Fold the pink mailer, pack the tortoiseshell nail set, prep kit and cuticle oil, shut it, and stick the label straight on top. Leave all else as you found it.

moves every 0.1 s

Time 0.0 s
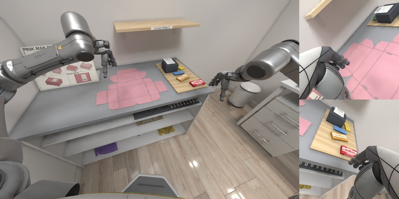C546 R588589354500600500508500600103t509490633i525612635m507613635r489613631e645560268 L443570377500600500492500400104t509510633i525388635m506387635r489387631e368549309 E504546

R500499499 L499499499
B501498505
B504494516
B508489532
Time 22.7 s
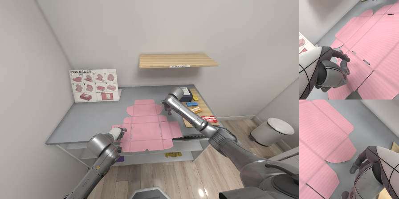C542 R533656385506596472482529594028t514519623i517579624m507547580r489543571e586618306 L450660327498600506479505402000t527415602i531381631m505456570r489459563e403642230 E493542

R481498537497498499500t501503500 L525496466493513501500e494498500
R480497538497498500500t500502500i501497499 L525496467494513501500e497499501
R481498538497498500500t500499500i500500499 L526497468494512500500
R481498538497498499500t500502500 L526498468494512500500
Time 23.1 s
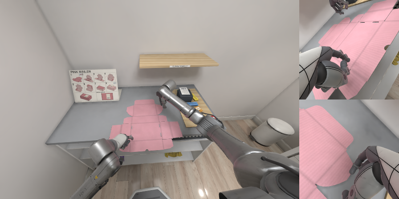C542 R525655401507594465479535591025t515521622i517577623m507547580r489543571e572608320 L460658313497600498462497407000t527415602i531381631m505456570r489459563e402642229 E493542

R482503536498498499500i499502501 L521506474495509500500
R483508534499498499500i500501501 L515515481497506500500
R489508522 L509514490
L504506496499501500500
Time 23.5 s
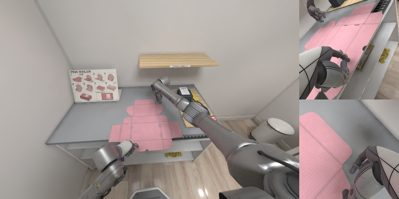C542 R519657414509592462478539589024t515523622i517579624m507547580r489543571e554596329 L467663305496600494454493412000t527415602i531381631m505456570r489459563e403642225 E493542

R501500500
hold
hold
L500500499
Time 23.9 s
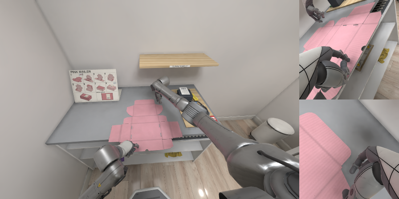C542 R518657415509592463478538590024t515523622i517579624m507547580r489543571e554596329 L467663305496600493453492412000t527415602i531381631m505456570r489459563e403643226 E493542

R500501499 L499501499
R500505498 L500504498
R500509498 L500506498
R500511498 L500508499
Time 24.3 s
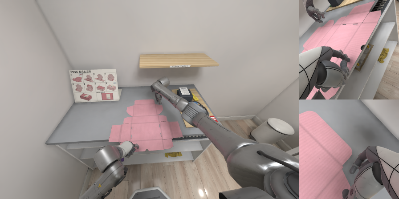C542 R519659414509592463478538590024t515523622i517579624m507547580r489543571e554597329 L467664304496600493453492412000t527415602i531381631m505456570r489459563e403642225 E493542

R500510498 L499508499
R500510498 L499508499
R500509498 L499507499
Li500501501
